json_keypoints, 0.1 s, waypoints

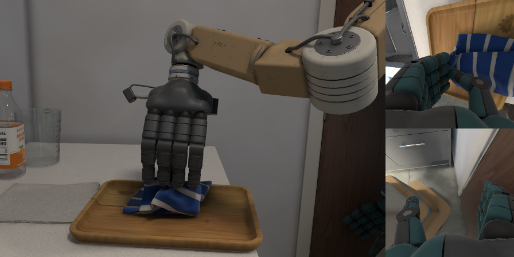R 230 -226 621, 51 41 -75, 61 -80 -3, 156, tips 0 -96 181, 43 93 184, 14 93 184, -14 93 184, -43 93 184. L 349 602 1005, -20 33 -92, 59 -71 -38, 0, tips 0 9 177, 43 -11 182, 14 -11 182, -14 -11 182, -43 -11 182. Camera -154 1108 1245, 65 -73 -21, -74 -67 3
{"right": {"points": [169.0, -275.9, 711.9, 176.7, -156.0, 623.8, 283.5, -296.3, 618.8], "thumb": [0.0, -95.8, 180.6], "index": [42.7, 92.9, 183.7], "middle": [14.2, 92.9, 183.7], "ring": [-14.2, 92.9, 183.7], "little": [-42.7, 92.9, 183.7]}, "left": {"points": [373.4, 561.9, 1115.8, 355.3, 594.5, 1001.3, 343.6, 608.7, 1009.0], "thumb": [0.0, 8.8, 176.6], "index": [42.7, -11.0, 182.4], "middle": [14.2, -11.1, 182.4], "ring": [-14.2, -11.1, 182.4], "little": [-42.7, -11.0, 182.4]}}

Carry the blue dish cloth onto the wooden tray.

{"right": {"points": [168.9, -276.0, 711.7, 176.6, -156.1, 623.8, 283.5, -296.3, 618.7]}, "left": {"points": [370.5, 567.1, 1105.1, 357.2, 592.4, 988.1, 344.8, 607.6, 994.7], "thumb": [0.0, 0.8, 173.2], "index": [42.7, -6.8, 181.0], "middle": [14.2, -6.8, 181.0], "ring": [-14.2, -6.8, 181.0], "little": [-42.7, -6.8, 181.0]}}
